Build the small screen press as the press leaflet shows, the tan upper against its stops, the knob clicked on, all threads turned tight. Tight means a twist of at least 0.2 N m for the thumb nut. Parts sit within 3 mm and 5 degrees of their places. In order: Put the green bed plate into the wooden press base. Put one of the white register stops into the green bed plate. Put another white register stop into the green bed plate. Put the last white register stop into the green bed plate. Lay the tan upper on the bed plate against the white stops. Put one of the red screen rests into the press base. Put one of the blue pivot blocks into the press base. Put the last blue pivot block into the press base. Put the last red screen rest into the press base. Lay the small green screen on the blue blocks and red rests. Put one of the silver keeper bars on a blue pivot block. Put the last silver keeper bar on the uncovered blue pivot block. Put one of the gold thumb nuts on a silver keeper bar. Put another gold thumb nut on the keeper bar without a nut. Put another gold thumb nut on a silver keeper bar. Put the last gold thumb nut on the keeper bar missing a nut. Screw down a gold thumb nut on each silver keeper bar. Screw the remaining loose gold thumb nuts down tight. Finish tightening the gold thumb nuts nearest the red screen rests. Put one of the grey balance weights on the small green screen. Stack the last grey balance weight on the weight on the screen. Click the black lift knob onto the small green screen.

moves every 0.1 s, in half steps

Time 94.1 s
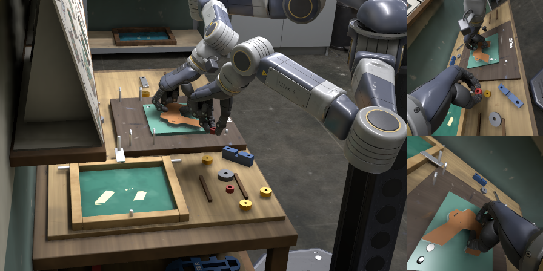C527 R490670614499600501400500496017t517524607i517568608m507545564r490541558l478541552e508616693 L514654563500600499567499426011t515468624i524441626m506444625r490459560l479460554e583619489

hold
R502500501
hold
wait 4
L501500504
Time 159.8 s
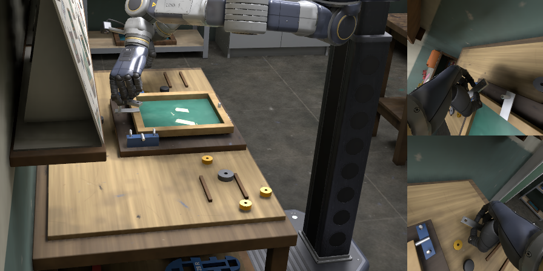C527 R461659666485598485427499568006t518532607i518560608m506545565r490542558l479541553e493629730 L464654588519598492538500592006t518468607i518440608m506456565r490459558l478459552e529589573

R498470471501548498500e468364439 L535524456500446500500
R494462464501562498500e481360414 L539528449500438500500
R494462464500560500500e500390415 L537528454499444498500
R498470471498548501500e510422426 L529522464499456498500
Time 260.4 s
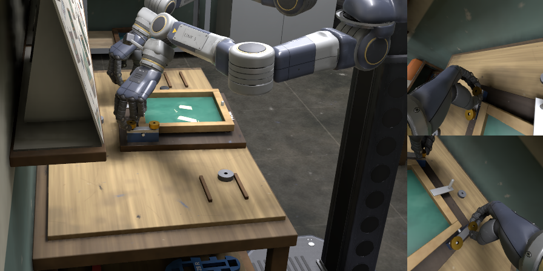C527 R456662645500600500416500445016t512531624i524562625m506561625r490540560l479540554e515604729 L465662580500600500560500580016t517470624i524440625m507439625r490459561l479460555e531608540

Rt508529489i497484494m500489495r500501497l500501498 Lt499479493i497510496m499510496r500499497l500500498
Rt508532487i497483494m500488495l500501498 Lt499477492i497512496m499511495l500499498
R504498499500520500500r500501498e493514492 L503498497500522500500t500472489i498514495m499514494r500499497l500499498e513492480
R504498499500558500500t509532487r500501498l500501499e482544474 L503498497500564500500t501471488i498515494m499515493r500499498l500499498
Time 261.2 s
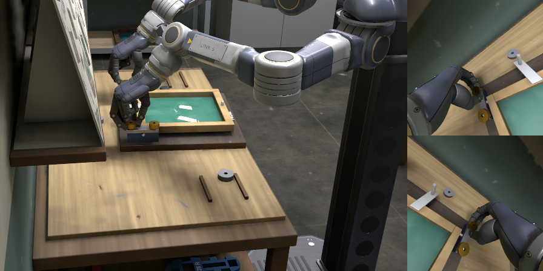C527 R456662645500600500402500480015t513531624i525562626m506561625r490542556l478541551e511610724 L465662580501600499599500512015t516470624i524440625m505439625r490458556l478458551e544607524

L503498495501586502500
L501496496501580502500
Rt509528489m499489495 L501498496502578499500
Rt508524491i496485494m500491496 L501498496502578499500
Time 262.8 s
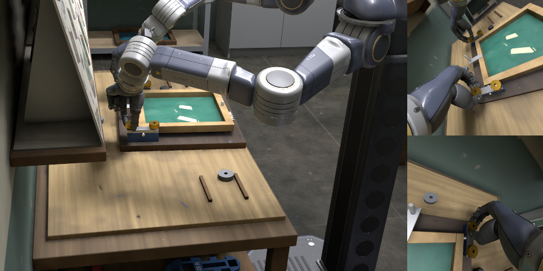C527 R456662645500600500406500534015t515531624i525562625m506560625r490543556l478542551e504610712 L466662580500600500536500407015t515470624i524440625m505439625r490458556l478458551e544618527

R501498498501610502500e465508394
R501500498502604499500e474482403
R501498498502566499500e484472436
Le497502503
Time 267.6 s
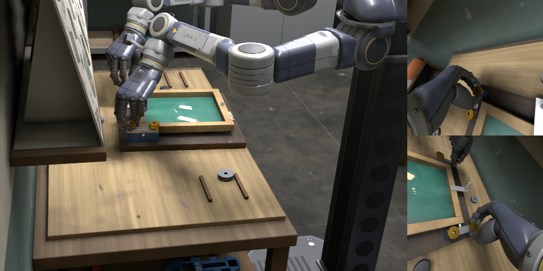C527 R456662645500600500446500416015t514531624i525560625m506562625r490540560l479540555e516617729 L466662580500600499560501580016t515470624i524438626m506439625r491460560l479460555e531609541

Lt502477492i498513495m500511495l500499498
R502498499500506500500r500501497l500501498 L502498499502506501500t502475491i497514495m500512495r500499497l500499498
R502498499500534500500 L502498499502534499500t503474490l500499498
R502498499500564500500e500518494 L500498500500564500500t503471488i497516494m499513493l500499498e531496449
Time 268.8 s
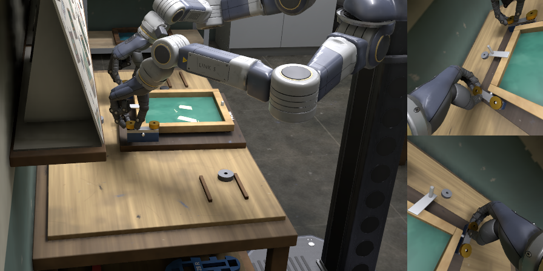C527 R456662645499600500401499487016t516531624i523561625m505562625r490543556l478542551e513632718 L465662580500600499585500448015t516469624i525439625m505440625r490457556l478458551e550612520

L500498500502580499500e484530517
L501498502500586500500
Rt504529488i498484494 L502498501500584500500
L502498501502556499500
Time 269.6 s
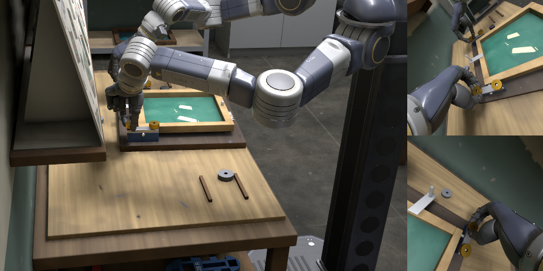C527 R456662645500600500400500491015t516531624i525561625m505562625r490543556l478542551e513632718 L465662580499600500537501407015t517469624i525439625m505440625r490457556l478458551e544618526

R502498499500592500500
R500498500500610500500e456494405 L502498501500502500500
R502498501500610500500
R502500499500598500500e465468416 Lt500471488m500512495
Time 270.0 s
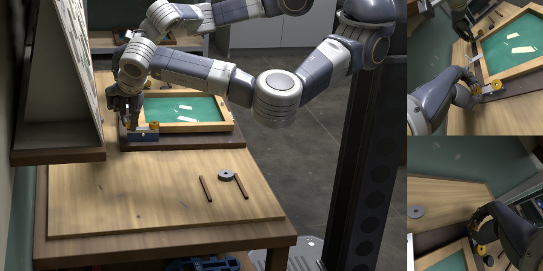C527 R456662644500600500424500565015t515531624i525560625m505562625r490543556l478542551e505631700 L465662580499600500537501407015t517469624i525439625m505440625r490457556l478458551e543618527

R504500499502586499500e460408443
R504498501502570499500e467394459
R502498501500540500500
hold
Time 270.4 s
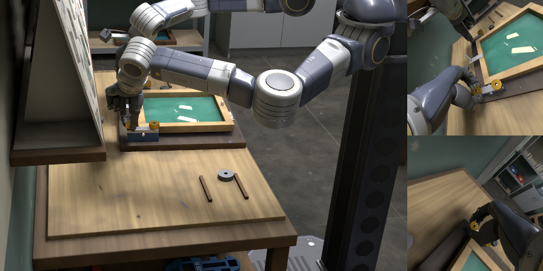C527 R456662644499600500457499590015t515531624i525561625m505562625r490543556l478542551e499616691 L465662580500600500537501407015t516469624i525439625m505440625r490457556l478458551e544618527

hold
Rt503524491i497486495m500488495e498486499 L502498501500498500500t500476491i497514495m500511495
R502498501500496500500t501510497i498494498m500495498 L502498501500496500500t500489497i499506498m500505498
R502498501500490500500t500499500i500501500m500501500e500488508 L502498501500492500500t500501500i500499500m500499500
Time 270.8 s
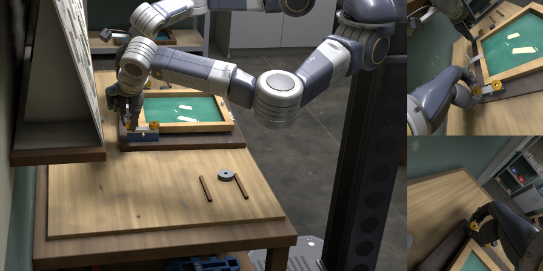C527 R456662645499600500455499589017t515531624i525561626m505563625r490543556l478542551e499614691 L465662580500600500539500408016t516470624i525439625m505439625r490457556l478458551e544619526

R502498501500480500500t500498500i500502500m500502500e500478515 L502498501500480500500t500502500i500498500m500498500
R502498501500454500500t500498500i500503500m500503500e503460539 L502498499498454501500t500502500i500497500m500497500e521486477
R502498501500428500500t500497500i500503500m500503500 L502498499498428501500t501503500i500496500m500496500
R502498501500420500500t500495500i500506500m500505500r500498504l500499503e516476570 L502498499500420500500t500504500i499494500m500494500r500500503l500501501
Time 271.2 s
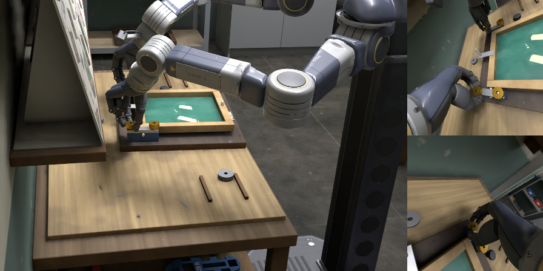C527 R456662644499600500423499564024t515527624i525565626m505567625r490543556l478542551e500608700 L465662580500600499572500430024t516474624i525434626m505435625r490457556l478458551e548616522

R502498501500420500500i499505500m501502500 L502498501502420499500t500503500m501495500r500501504l501502505
R501498502500422500500t500498500i499503500m501501500r500498507l501498506e527508571 L501500502502420499500t499501500i499498500r501503505l500501504e505482494
R501498502500422500500l501499503 L501498502501420502500r500502505l500501503e490474507
R502500501499422498500 L501500502500422500500r500500504l500500502
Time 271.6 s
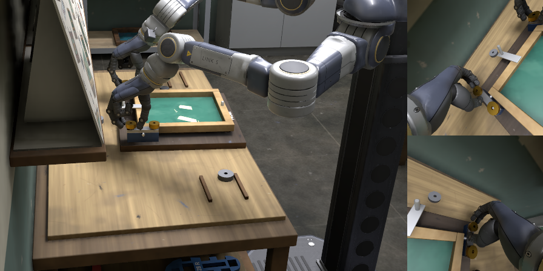C527 R456662645500600501400500509030t515524624i524569626m506569625r490541563l479540556e506607715 L465661580500600500599500483029t515476624i524431626m506431625r490460562l478460556e549610520

R502500501498420499500r500500502l500500502 L501498502500420500500r500499503e461478532
R500500500498416501500r500500502 L502500501500414500500r500500502l501500502
R500498500498416501500 L502498499500412500500r500500502e447488553
R501498502498418501500r500500502l500500502 L502498499500416500500l500500502
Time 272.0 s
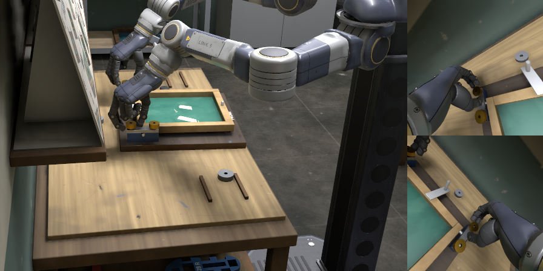C527 R456662644500600501414500449030t515524624i524569626m506569625r490541565l478540558e514609727 L465662580500600500589500545029t515476624i524431626m506431625r490459565l479460558e540606528

R501498502498420501500e515518516 L502498499500420500500r500500501
R500498500500422500500 L502498499500420500500
R500498500500422500500 L502500499499420498500
R502500499500420500500 L502500499499420498500l501501501e459508574
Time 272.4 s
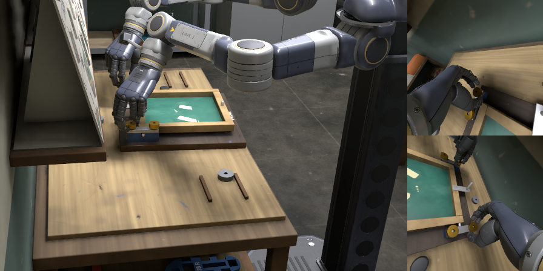C527 R456662645500600501458501409030t515524624i524569626m506569625r490541566l478540559e515614729 L465662580499600500548500588029t515476624i524431626m506431625r490459566l478460559e530607542

R502500499500412500500 L504500501500412500500
R503498497500408500500 L504498501500408500500
R505498496498438501500e470502453 L504500501499440498500e479506558
R504498499500476500500 L504500499499478498500
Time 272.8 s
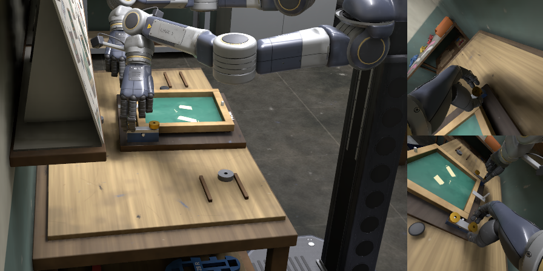C527 R456662644500600500509500400030t515524624i524569626m506569625r490541566l478540559e509618719 L465662580500600500498500600029t515476624i524431626m506431625r490459566l479461560e524609556

hold
R504498499
hold
hold
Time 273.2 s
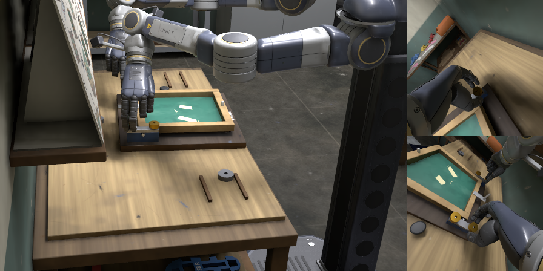C527 R456662645500600500510500400030t515524624i524569626m506569625r490541566l478540559e509618719 L465662580500600500497500600029t515476624i524431626m506431625r490459566l479461560e524609557

L501500498
R501500498 L501500498
hold
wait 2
R502498501t500504500i500494500m500495500 Lt500496500i500506500m500505500
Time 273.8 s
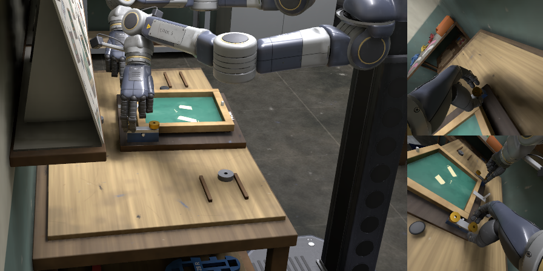C527 R456662644500600500510500400030t515524624i524569626m506569625r490541566l478540559e509618718 L465662580500600500497500600029t515476624i524431626m506431625r490459566l479461560e524609557

R502496501500502500500 L504498499501502502500
R504496501498504501500i500494499m500495500 L504498499501504502500t500496500i500506500m500505500
R504496499498506501500t500499500i500494499m500495500 L504498499500506500500t500496500i500506500m500505500
R502498499500514500500i500495500m500495500 L504498499500514500500t500501500i500506500m500505500
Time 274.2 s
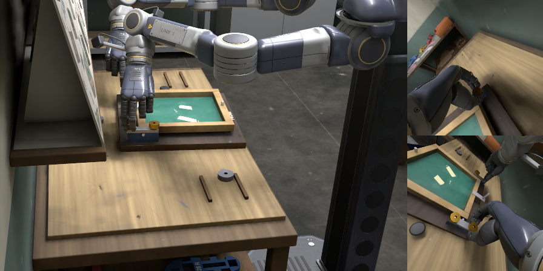C527 R456662645500600499507499400021t515526624i524562625m506563625r490541566l478540559e510618720 L465662580500600500500500600020t515473625i524438626m506437626r490459566l479461560e524609556

R502498499500526500500t500505499i499499500m500498499 L504498499500526500500t500495499i499504499m500502499
R502498501500544500500t501517496i498494498m499494497r500500497l501500498 L502500499500544500500t501482495i498508497m500506497r500500498l500499498
R502498501502562499500t503528491i498489495m499489494e521486536 L502500501500562500500t502471489i497512494m499511494r500500497l501500497e522490452
R502498499500568500500i498488495m499487494r500500497l501500497 L502498499500568500500t502468488i497515494m499513494l501500497
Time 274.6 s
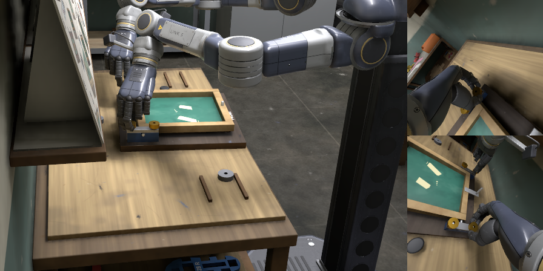C527 R456662645500600500475500403017t515529624i524561625m506562625r490541564l479540558e513617726 L465662580500600500532500595017t516471624i524439626m506438625r490459564l479461558e527608548

R502498499500564500500t502520494i498490496m500489495r500500497e516472527 L503498497500564500500i498516494m499514494r500500497l501500497
R502496499500540500500t502518494m500490495l500500498 L503498497500540500500i498517494r500500497
Rt502519493m500489495r499500497l500500498 Lr500500497l500500498
R502498499498504501500t502518494i499491497m500490496r499500497l500500498 L503498497t501470488i497516494r500500497l500500498
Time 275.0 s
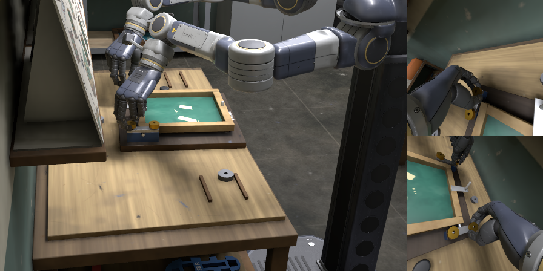C527 R456662645500600500447500415017t515529624i523561625m506562625r490540561l479540555e516613729 L465662580500600500560500580016t516470624i524440625m505439625r490460561l479461555e531607541

Rl500501498
Rr500501497l500501498 Lr500499497l500499498
hold
Rm499490495r500501498l500501498
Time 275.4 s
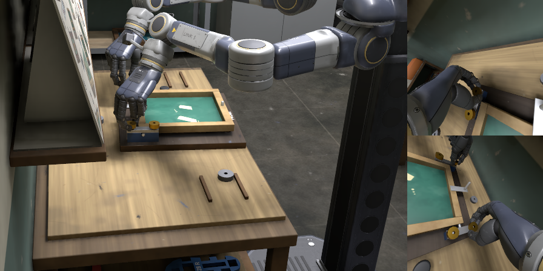C527 R456662645500600499446499416017t515529624i524561625m507562625r490541557l478541552e516613730 L465662580500600500560500580015t516470624i525440625m505439625r490459557l479460552e531607540

R504496499 Li496515494m500514493r499499499l500499499
hold
Rr500501499
Lr500499499l500499499
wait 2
R504496499502532499500 L503498497500532500500
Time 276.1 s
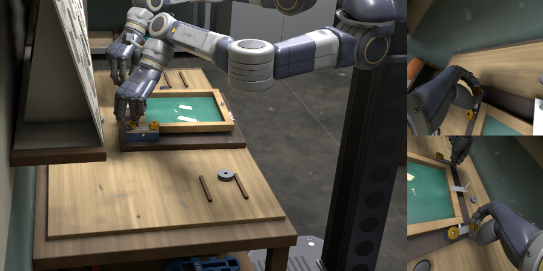C527 R456662645500600499443500418017t515529624i524561625m506562625r490542556l478542551e516613730 L465662580500600500562500578016t516470624i524440625m506439625r490457556l478458551e531607540

R504496501502564499500e498488499 L503498497500564500500e534494446
R504496499501576502500t502520493m499489495r500501500e494530487 L505498496501576502500
R502496499500588500500t503522492i498489496m499487494e485574463 L503498497500588500500
R502496499500598500500t503526490i497486495m499485493e476588438 L503500497500596500500
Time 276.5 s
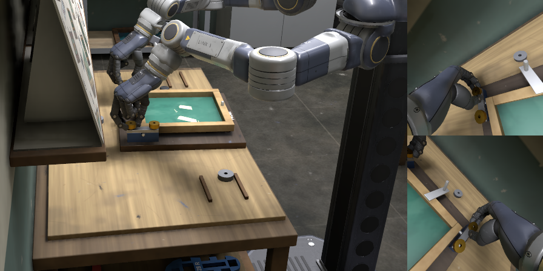C527 R456662645501600499406500465017t515530624i524561625m506563625r490543556l478542551e515619727 L465662580500600499596500527016t516470624i524440625m506439625r490457556l478458551e540606528

R502496501501570502500e478554446 L503498495501568502500
R502496501502528501500t503526490 L503498495501526502500
R502496501502506499500
hold
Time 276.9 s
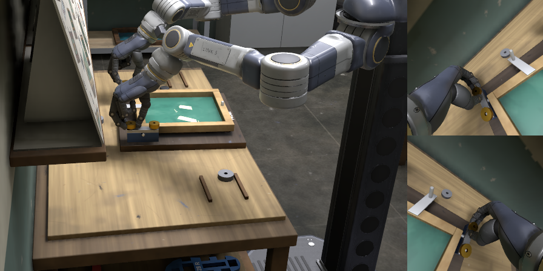C527 R456662644500600499401500487016t515530624i523561625m506562625r490543556l478542551e512626720 L465662580499600500600501506016t516470624i524440625m506439625r490457556l478458551e546607523

R503496503500502500500 L501498498500502500500
R502496501502526499500 L501498498500526500500t500470488e510492491
R502496501502558499500 L503498497500556500500
R502496501502574499500 L503498495500574500500
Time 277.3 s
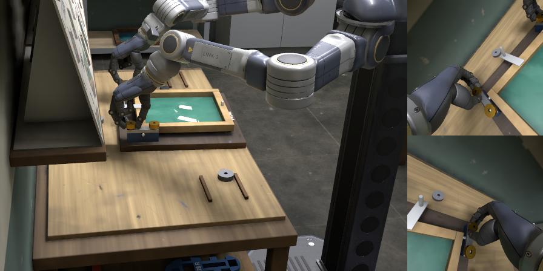C527 R456662645500600500401500516016t515530624i523561625m506562625r490543556l478542551e509626715 L466662581500600500597500477016t514470624i524440625m506438625r490457556l478458551e548606521

R502496501500578500500t501519493i499490496m500489495r500500499 L501498496500576500500e516528489
R502496501500576500500t501517495i499491497m500490496 L501498496500576500500
R504496501502576499500t501518494e474496426 L499498496500578500500
R504498501502582499500e474480426 L499498496500582500500
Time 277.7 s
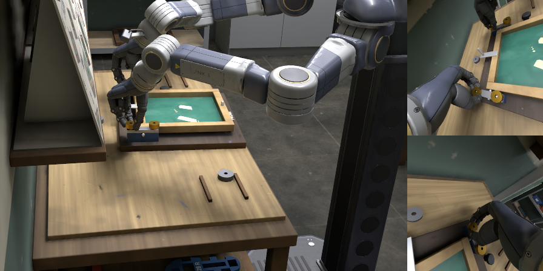C527 R456662645500600499427500568017t515530624i524561625m507562625r490543556l478542551e504626700 L466662580500600499568500427016t514470624i524440625m506438625r490457556l478458551e550613520

R504498501502584499500t501520493i498490496m499489495e471436437 L499498496500584500500
R504496501502564499500t502522492i498489496m499487494e477424457 L499498498502564501500
R504496501500530500500t502525491i498487495m499486494 L498498499502530501500e481514522
Rt502526490m499485493
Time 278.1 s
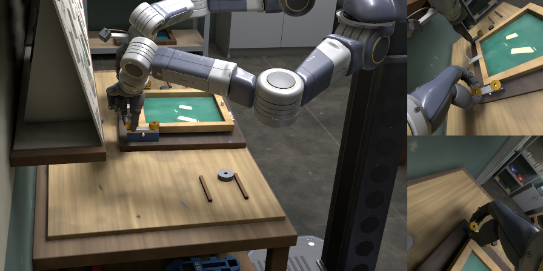C527 R456662645499600500457499591016t515530624i524561625m506562625r490543556l478542551e499615691 L466662580499600501536501407016t514470624i524440625m506438625r490457556l478458551e544617526

hold
Rt502525491m499486494 Lt502472489m500514494
Rt501512496i498494498m500493497e498488501 Lt501486496i498507498m500507498
R504496501499496498500t500499500i500501500m501500500 L498498499500498500500t500501500i500499500m499500500
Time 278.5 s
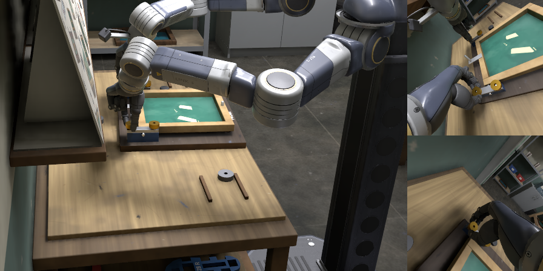C527 R456662645499600500457499590017t515530624i524561625m506563625r490543556l478542551e499614691 L466662580499600500536501407017t515471624i524440626m506438626r490457556l478458551e544618526

R504496501499492498500t500498500i500502500m501502500e500486506 L499498498500492500500t500501500i500498500m499499500
R502496501500486500500t500497500i500502500m500503500e499480511 L500498500500484500500t500502500i500497500m500497500
R502498501500464500500t500497500i500503500m500503500e503466532 L500500500500464500500t499503500i500497500m500496500
R502500501500436500500m500503500e508462556 L500500500500436500500t499505500i500493500m500494500r500501502l500501502
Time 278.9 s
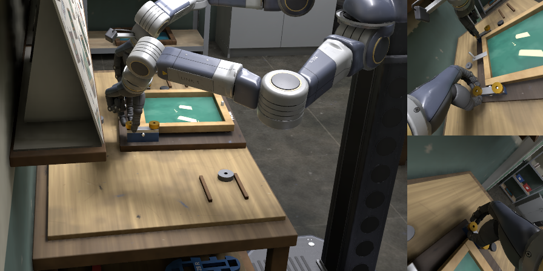C527 R456661645500600500440499580025t515526624i525565625m506566626r490543556l478542551e499610695 L465662580499600500555500416024t514474624i524435626m505434626r490457556l478458551e546617524

R502500501498420501500t500499500i500503500m500503500r500499501l500499501 L502498501500420500500t500503500m500497500r500501504l500501503
R502500501499418498500i500503500r500499502l500499504 L504498501500420500500t501501500m501498500r500503505l501502506
R501496502500420500500i499502500r500499505l500499503 L501494502500422500500t501499500i499499500r500501506l500501504
R502500501498422501500r500499504l501499506 L501500504502422499500l500500503e490472507
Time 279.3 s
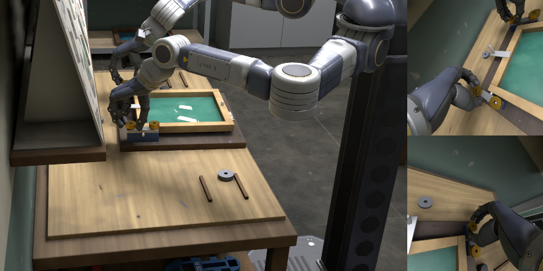C527 R456661645500600501405500530028t515526624i524568625m506569625r490541559l478540554e504607710 L465662580500600499593500462030t515476624i524430626m506431626r490460563l478460556e550611519

R502500499498422501500t500499501i499501500r500499507l501499504 L501498502502420501500i500501500r500499503l500500502
R502500499498422501500l501499504 L502498501501420502500r500500502
R502500501500418500500r500499504 L502500499500416500500r500500502
R501498502500414500500 L500498500500412500500l501500501e449488548
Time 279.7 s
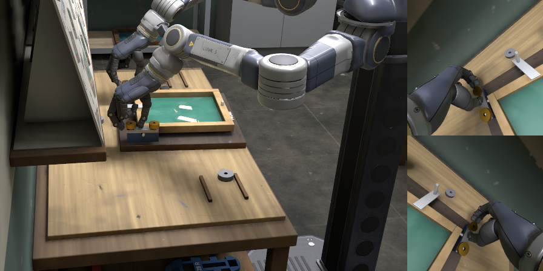C527 R456661645500600501405500469029t515524625i523569625m506569625r490540565l479539559e511608724 L465662580499600500597501523029t515475624i524431626m506431626r490460565l478460558e545608524

R500498500498416499500 L500498500500414500500r500500501
R500498500498420499500 L500498500500418500500e449496561
R502500499498422501500 L502500499499420498500l500501501
R502498499498422501500 L504500499499420498500
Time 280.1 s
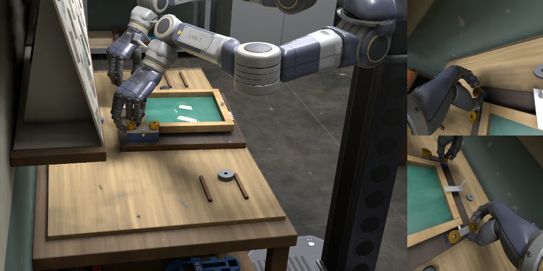C527 R456661645500600501440501420029t515525625i523569625m506569625r490540566l479539559e516611730 L465661580499600500566501575029t515475624i524431626m506431626r490460566l479461559e534607536

R502498499498422501500 L504502501501420498500e460510570
R502500499500416500500 L504500501501416498500
R502500499500406500500 L504498499499408498500e462508586
R503498497498422501500 L504500501500424500500
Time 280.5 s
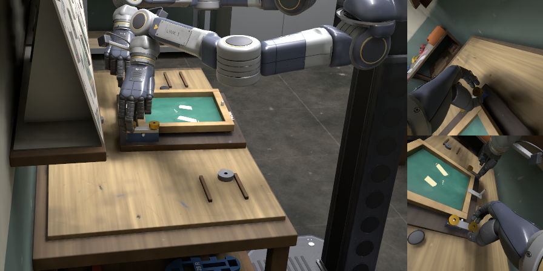C527 R456662645501600500500500400029t515525625i523569625m506569625r490540566l479539559e511618722 L465662580499600500507500600029t515475624i524431626m506431626r490460566l478461560e525609552

R503496497499462502500 L504500501500462500500
R504496499501490502500
L506498498
hold
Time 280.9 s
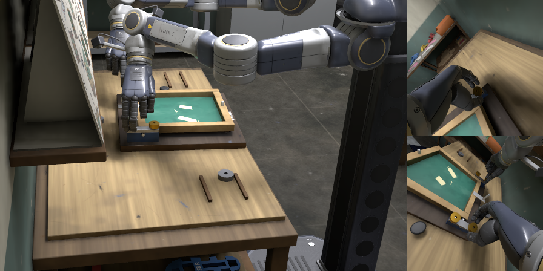C527 R456661645500600499510499400029t515525625i523569625m506569625r490540566l479539559e509619719 L466662580500600500497500600029t515475624i524431626m506431626r490460566l478461560e524610557

hold
hold
R500502500
hold
